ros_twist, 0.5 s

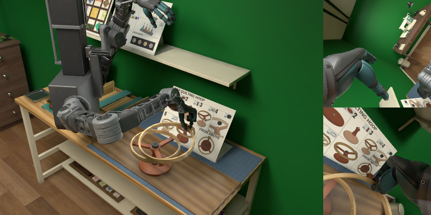R 584 -142 237, 17 -18 -97, 73 68 0, 10, tips 16 28 124, 16 60 125, 7 45 63, -10 43 56. L 436 -115 733, 56 4 -83, -58 73 -36, 96, tips 15 12 123, 21 -106 124, 4 -106 125, -13 -107 122. Base. Camera 520 -1416 1098, -5 86 -51, 100 7 3

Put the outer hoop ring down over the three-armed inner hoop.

right_twist: {linear: {x: -0.130, y: 0.057, z: -0.002}, angular: {x: 0.03, y: -0.04, z: -0.04}}
right_gripper: {position: 0.000}
right_thumb: {thumb_x: 0.000, thumb_y: 0.000, thumb_z: 0.000}
right_index: {index_x: 0.000, index_y: 0.000, index_z: 0.000}
right_middle: {middle_x: 0.000, middle_y: 0.000, middle_z: 0.000}
right_ring: {ring_x: 0.000, ring_y: 0.000, ring_z: 0.000}
left_twist: {linear: {x: 0.000, y: 0.000, z: 0.000}, angular: {x: 0.00, y: 0.00, z: 0.00}}
left_gripper: {position: 0.096}
left_thumb: {thumb_x: 0.000, thumb_y: 0.000, thumb_z: 0.000}
left_index: {index_x: 0.000, index_y: 0.000, index_z: 0.000}
left_middle: {middle_x: 0.000, middle_y: 0.000, middle_z: 0.000}
left_ring: {ring_x: 0.000, ring_y: 0.000, ring_z: 0.000}
cmd_vel: {linear: {x: 0.000, y: 0.000}, angular: {z: 0.000}}
